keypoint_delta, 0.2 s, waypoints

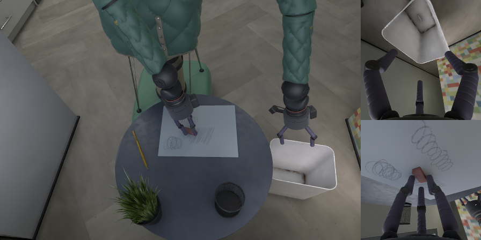R -41 756 421, 24 94 -25, 28 18 94, 30. L 358 854 414, 24 93 -27, 35 18 92, 102. Camera 1259, -9 85 52, 99 10 0

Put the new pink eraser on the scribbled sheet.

R500500500497499490503502509 L500500500
